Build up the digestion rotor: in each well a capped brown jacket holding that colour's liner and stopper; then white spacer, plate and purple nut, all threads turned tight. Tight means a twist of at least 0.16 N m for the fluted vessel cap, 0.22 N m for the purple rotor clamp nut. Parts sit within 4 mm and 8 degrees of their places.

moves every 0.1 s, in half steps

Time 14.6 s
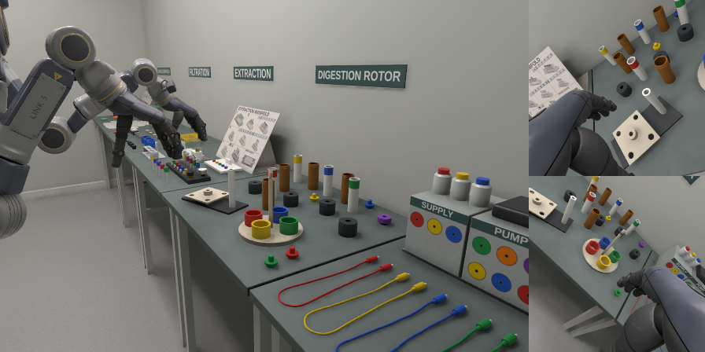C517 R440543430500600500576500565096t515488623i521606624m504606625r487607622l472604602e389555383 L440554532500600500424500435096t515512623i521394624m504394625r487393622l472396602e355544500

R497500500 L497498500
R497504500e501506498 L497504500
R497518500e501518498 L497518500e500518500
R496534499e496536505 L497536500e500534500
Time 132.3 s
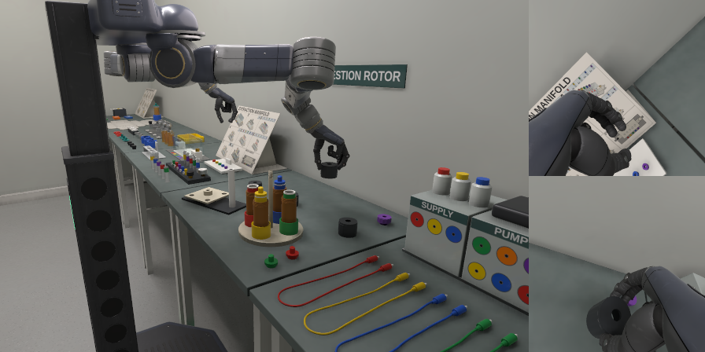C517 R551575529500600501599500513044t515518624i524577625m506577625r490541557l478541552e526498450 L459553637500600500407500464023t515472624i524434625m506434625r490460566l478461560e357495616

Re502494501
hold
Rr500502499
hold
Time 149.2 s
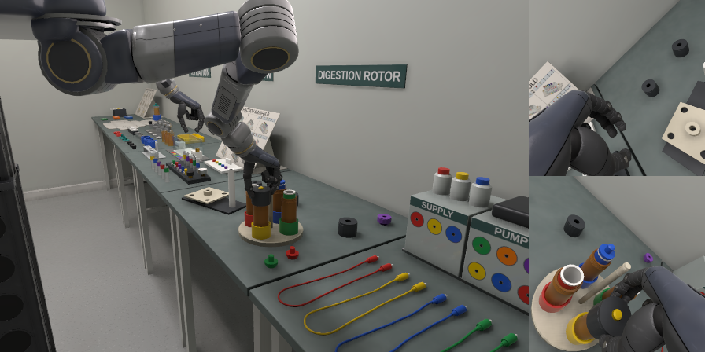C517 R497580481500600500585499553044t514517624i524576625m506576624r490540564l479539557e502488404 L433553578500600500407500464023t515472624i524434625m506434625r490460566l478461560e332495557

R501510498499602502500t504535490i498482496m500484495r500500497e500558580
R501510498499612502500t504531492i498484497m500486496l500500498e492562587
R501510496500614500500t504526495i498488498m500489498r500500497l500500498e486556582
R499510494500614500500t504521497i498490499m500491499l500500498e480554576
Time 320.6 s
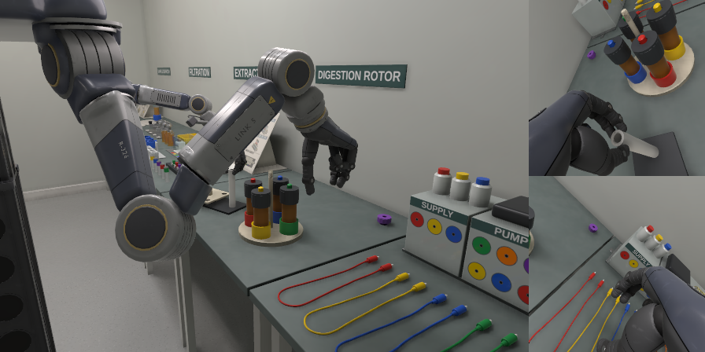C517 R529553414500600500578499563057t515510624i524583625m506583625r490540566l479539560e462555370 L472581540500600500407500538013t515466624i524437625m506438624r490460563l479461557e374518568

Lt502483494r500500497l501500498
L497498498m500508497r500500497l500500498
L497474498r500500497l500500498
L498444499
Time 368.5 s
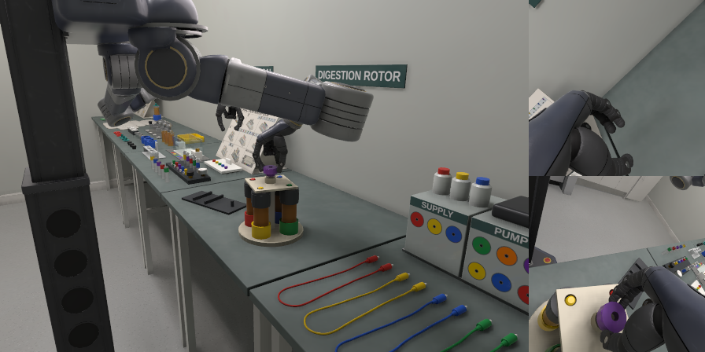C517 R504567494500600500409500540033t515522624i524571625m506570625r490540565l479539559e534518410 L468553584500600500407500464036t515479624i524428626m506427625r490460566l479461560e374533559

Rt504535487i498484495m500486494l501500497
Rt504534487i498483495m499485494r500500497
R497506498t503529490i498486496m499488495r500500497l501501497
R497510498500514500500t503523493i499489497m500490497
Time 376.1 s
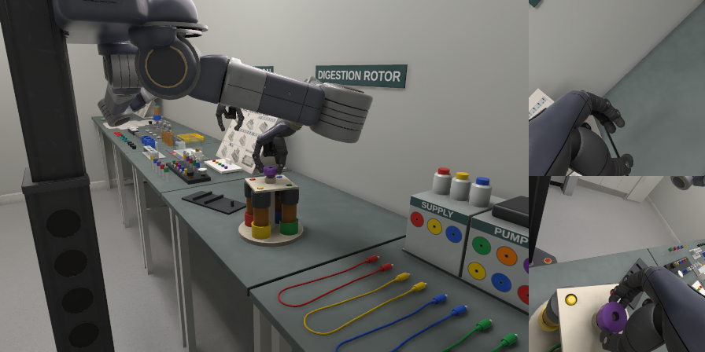C517 R504567494500600500408500540033t515522624i524571625m506570625r490540565l479539559e533519411 L468553584500600500407500464036t515479624i524428626m506427625r490460566l479461560e374533559

Rt503539485i498481494m499483493
Rr500500497l501500497
R498500499i498480495m500482494r500500497
R497504498t504534487i498482495m500484494r500500497l501501498
R497506498500522500500t503530490i498484496m500486495r500500497l500500498
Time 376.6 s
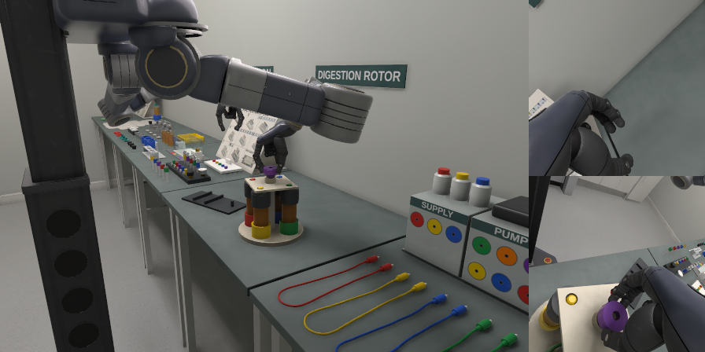C517 R504568494500600500408500540030t515524624i524569625m506569624r490540561l479540555e533519411 L468553584500600500407500464036t515479624i524428626m506427625r490460566l479461560e374533559

R500506497500564500500t502525493i498488497m500489497l500500498e497504445
R500506497501594498500t502520495i498490498m500492498r500501497l500500498
R500506497501598498500t501516496i498492498m500494498l500501498
R500506497500592500500t502514497i498493499m501495499r500501498
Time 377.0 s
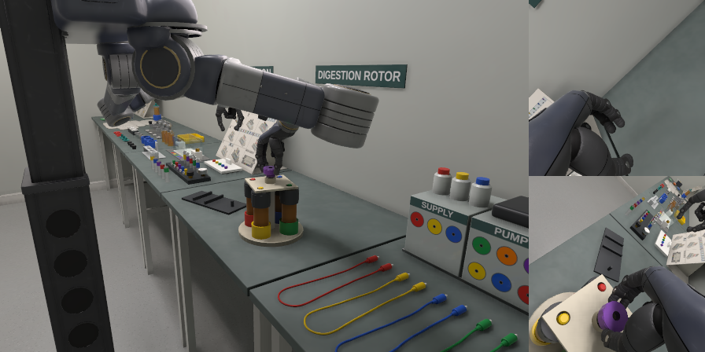C517 R504568494501600500445501584032t514523624i524570625m506570625r490540558l479540552e533519398 L468553584500600500407500464036t515479624i524428626m506427625r490460566l479461560e374533559

R500506497500586500500t502513498i499494499r500501499l500501499e495498471
R500506497500582500500t503518496i499491498m500492498l500501499
R500506497500582500500t503522494i498489497m500490497r500501499
R498506496500586500500
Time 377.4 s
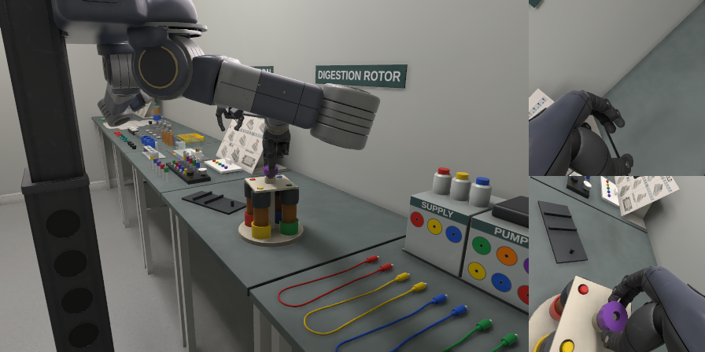C517 R504568494500600499504501600032t514523624i524570625m506570625r490541557l478541551e532520395 L468553584500600500407500464036t515479624i524428626m506427625r490460566l479461560e374533559

R500506497500592500500r499501499
R500504497500600500500t504523494i498488498m499489497r499501499
R500504497500606500500t504524493i498488497e486544608
R498504499500610500500
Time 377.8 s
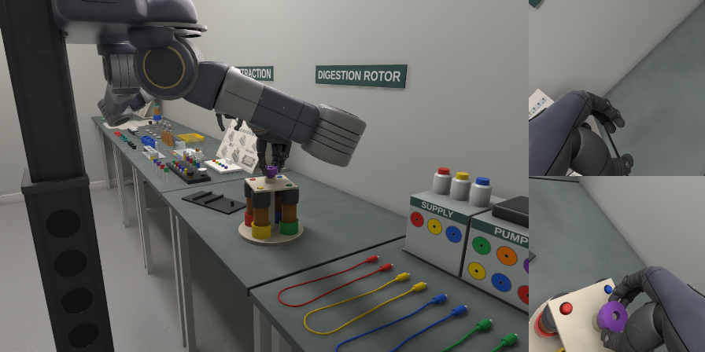C517 R504568494499600500562501579031t515523624i524570625m506570625r490542556l478541551e530529410 L468553584500600500407500464036t515479624i524428626m506427625r490460566l479461560e374533559

R498504499498612499500t502521494i499489497m500491497r500501500e470532625
R500502497498580499500t501510498i500495499m500496499e480506590
R500498497500536497500t501500500i500501500m500501500r500499500e496488542
Rt501499500i500502500m500502500r500499500
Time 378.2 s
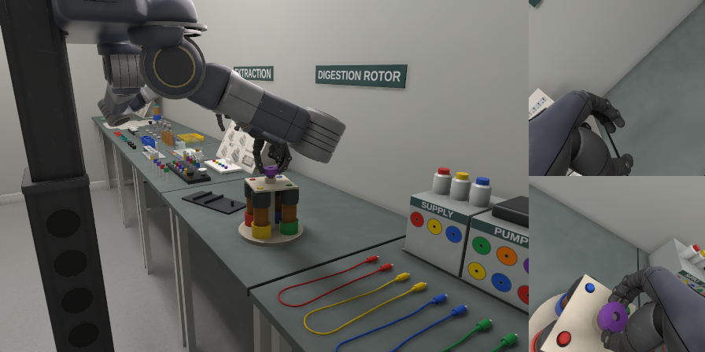C517 R504568494500600500597500524033t514522624i524570625m505570625r490543556l478541551e526532428 L468553584500600500407500464036t515479624i524428626m506427625r490460566l479461560e374533559

R500498497500500500500t501498500i499503500m500503500
R500498497500468500500t501497500i500504500m500504500e522468471
R500500497500422500500t501496500i500505500m500504500r500499502l500499502
R499500494500396500500t500497500m501503500r500499506l501498505
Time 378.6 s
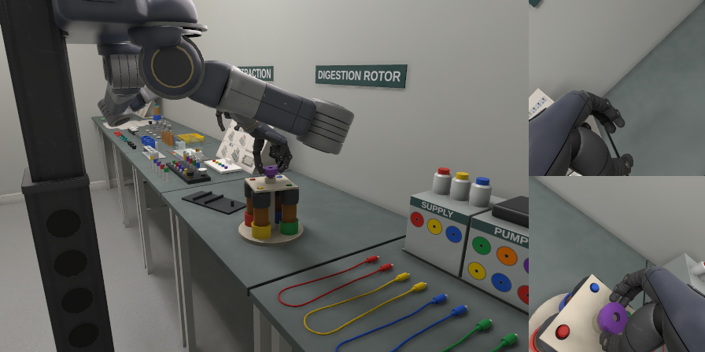C517 R504568494500600499587500549041t515518624i524575625m505575625r490542557l478541551e530527421 L468553584500600500407500464036t515479624i524428626m506427625r490460566l479461560e374533559

R499498494500390500500l500499504
R498498496502394501500
R497498498502400501500r500500502l500500502
R498498499502408501500r500500502
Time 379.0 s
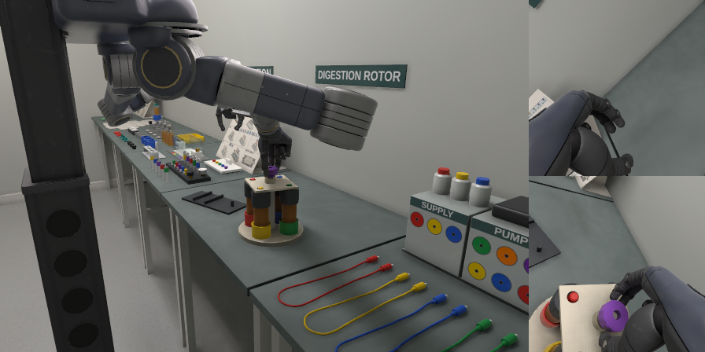C517 R504568494500600499527501596045t515517624i524577625m506576625r490541562l478540556e533519399 L468553584500600500407500464036t515479624i524428626m506427625r490460566l479461560e374533559

R500498500502416501500r500500502
R501498498502422501500r500500502l501500502
R501498498502422501500r500500502
R500498500502420501500
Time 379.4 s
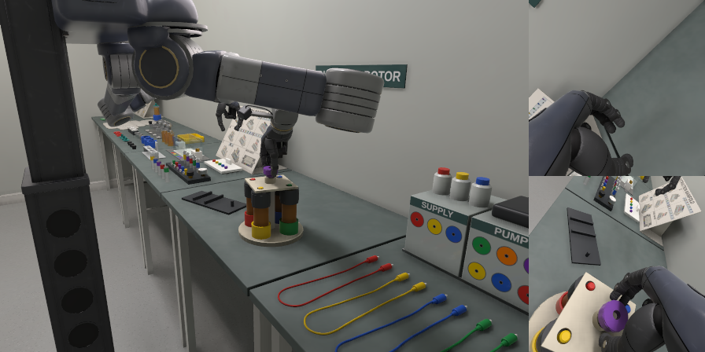C517 R504568494501600499475502597045t515517624i524577625m506576625r490541564l478540558e533513395 L468553584500600500407500464036t515479624i524428626m506427625r490460566l479461560e374533559

R497498500502418501500t500501500i500499500m500499500r500499501l500499501
R497498498502410501500t500505500i500495500m500496500
R498498496502400501500
R498498499502424501500t500504500i500495500m500496500
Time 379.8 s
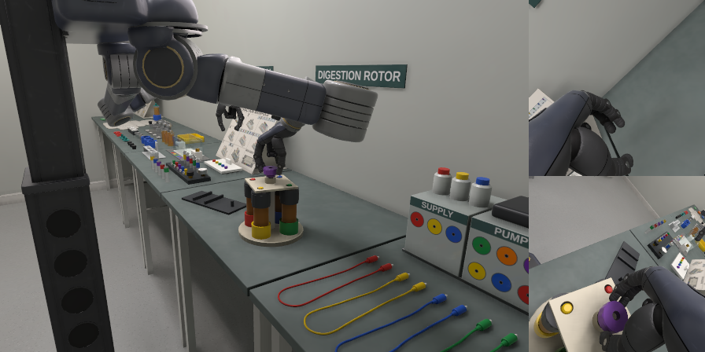C517 R504568494500600500416500554038t515520624i524573625m506573625r490540566l478539559e534518406 L468553584500600500407500464036t515479624i524428626m506427625r490460566l479461560e374533559

R498498499500466500500t500504500i500495500m500496500
R497502498t500505500i499498500m500498500
R498506496t501521495i499491498m500492497r500501498l501501498
R500508497501532498500t503535487i498484495m499486494r500500497
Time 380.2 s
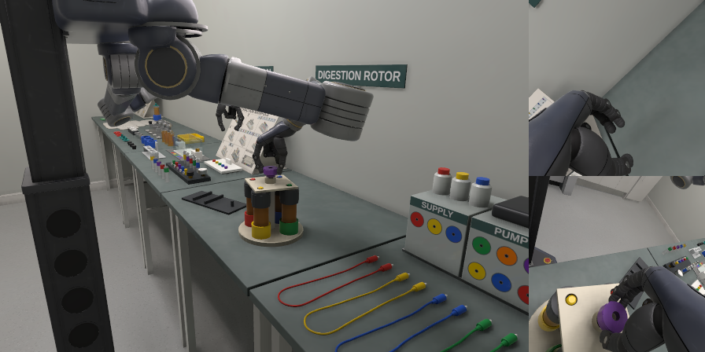C517 R504568494500600500409500541033t515522624i524570625m506570625r490540565l478539559e534518410 L468553584500600500407500464036t515479624i524428626m506427625r490460566l479461560e374533559

R500506497501578498500t504536486i498484495m499485494r500500497l501501497e497498435
R498504496500596500500t504535487i498483495m499484495r500500497
R498504496500590500500t504534488r500500497l500500498
R498504499500582500500t504531490i498484496m500485496r500500497l500500498
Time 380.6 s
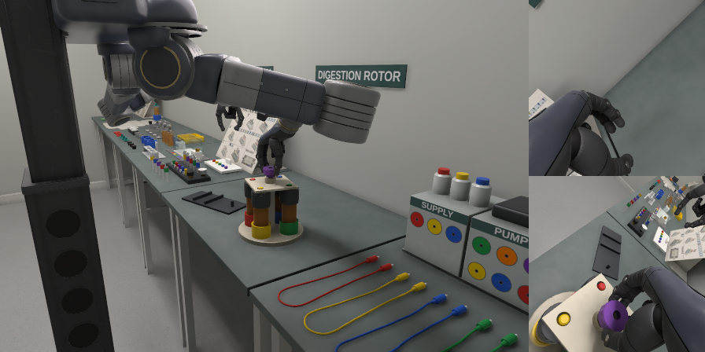C517 R504568494500600499448501585031t514524624i524570625m506570624r490540562l479540556e533517397 L468553584500600500407500464036t515479624i524428626m506427625r490460566l479461560e374533559

R498504499500578500500t504527492i498486497m500488496r500500497l500500498e497492478
R498504496500578500500t503523494i498489498m500490497l500501498
R497504498500578500500t502520495i499490498m500492498r500501497l500501498
R497504498500584500500t502517496i499492498m500493498l500501498
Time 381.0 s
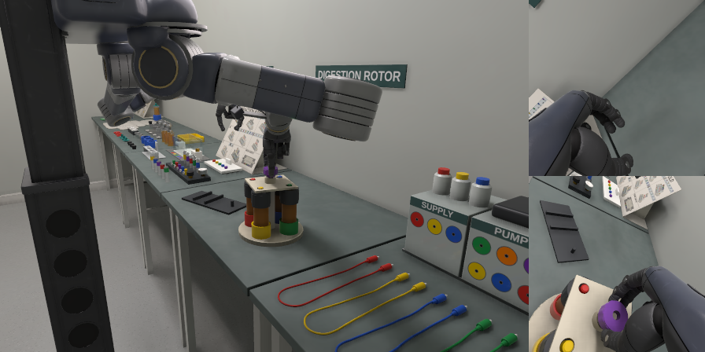C517 R504568494500600499503501600032t515523624i524570625m506570625r490540558l478541553e533516395 L468553584500600500407500464036t515479624i524428626m506427625r490460566l479461560e374533559

R498504499501592498500t502515496m500494498
R498504499501598498500t503515497r500501499l500501499
R498502499501606498500t503520495i499490498m500492498
R498502499501612498500t504526493i498488497m500489497r500501499e481544621
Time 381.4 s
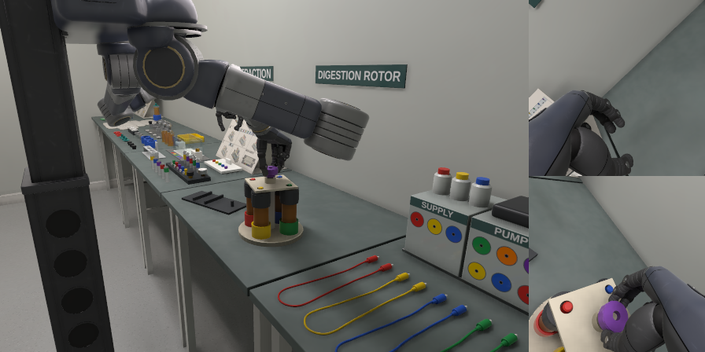C517 R504568494500600499568501573032t515522624i524570625m506570624r490542557l478542551e531527410 L468553584500600500407500464036t515479624i524428626m506427625r490460566l479461560e374533559

R498504499500612500500t504527492i498487497e471534624
R498500499500584500500t502513498i499494499m500495499e478510591
R498496499500540497500t500499500i501500500m500501500
Rt500498500i500502500m500502500e504486515
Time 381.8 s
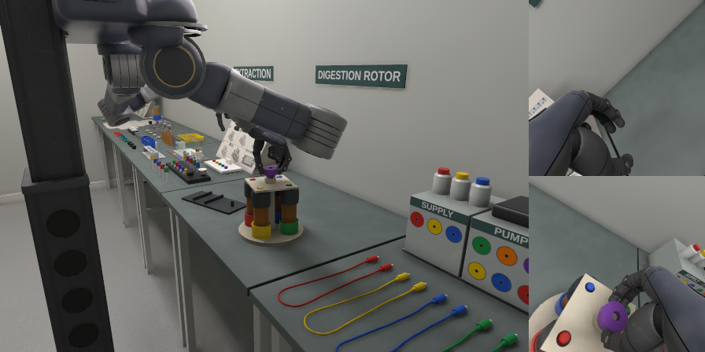C517 R504568494500600499597500524034t514522624i524570625m506571625r490542556l478542551e527531429 L468553584500600500407500464036t515479624i524428626m506427625r490460566l479461560e374533559

Rt501497500i500503500m500503500
R500496497502472501500t501497500i500504500m500503500e519474472
R500498497502426501500t501497500m500503500
R501500496500398500500i500503500m500503500r500500503l500499501
